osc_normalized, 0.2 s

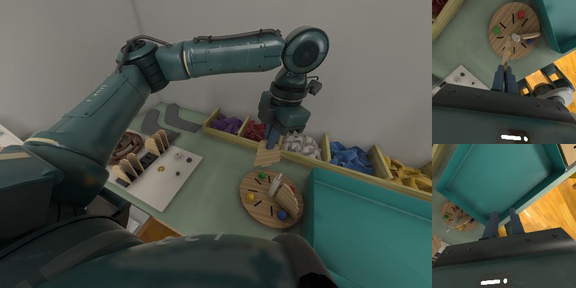R 360 -357 1101, -1 0 -100, -51 -86 0, 24. L 417 32 1072, 0 1 -100, -77 -64 0, 4. Base. Head 26 43. Camera 104 36 1329, 66 32 -68, 44 -90 0

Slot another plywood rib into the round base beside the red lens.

[0.000, 0.000, 0.000, 0.000, 0.000, 0.000, 0.56, 0.061, -0.306, 0.013, -0.003, 0.002, -0.347, 0.99, 0.000, 0.000, 0.000, 0.000, 0.000]
